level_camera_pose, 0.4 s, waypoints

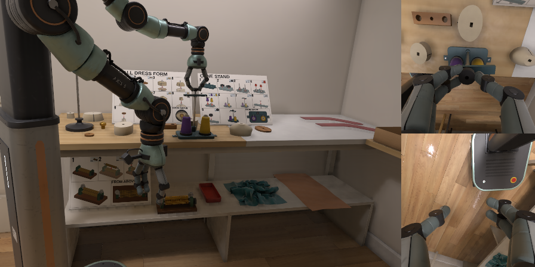R -113 384 737, 0 100 0, -68 0 73, 59, tips 0 -39 145, 12 38 146, -12 38 146. L -12 168 1378, 0 100 -1, 97 0 22, 18, tips 0 18 145, 12 -17 146, -12 -18 146. Base. Camera 1151, 2 27 96, 100 -6 0
R472596434500600500432500573059t500500500i500500500m500500500 L497542594500600499597500522018t500500500i500500500m500500500 B500500500

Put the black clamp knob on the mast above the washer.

R472596434500600500432500573060 L497543594500600499597500522003t500488495i500508497m500510496
